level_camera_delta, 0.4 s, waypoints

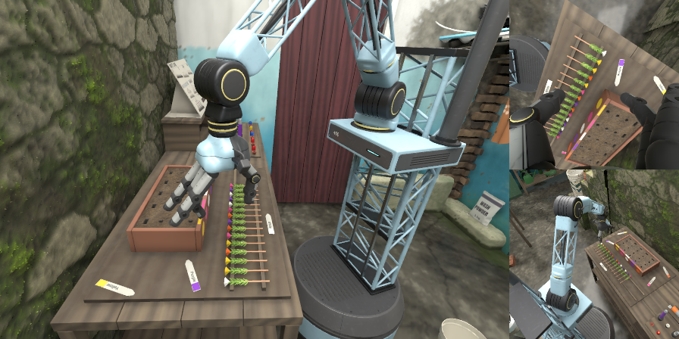R -56 347 512, 1 100 1, -88 2 -48, 100, tips 0 -65 176, 30 123 159, 0 59 179, -30 123 159. Camera 553, 2 44 90, 100 -4 0

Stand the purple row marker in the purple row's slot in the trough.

R410540534500504501501t500501499i500503497m500502499r500503497
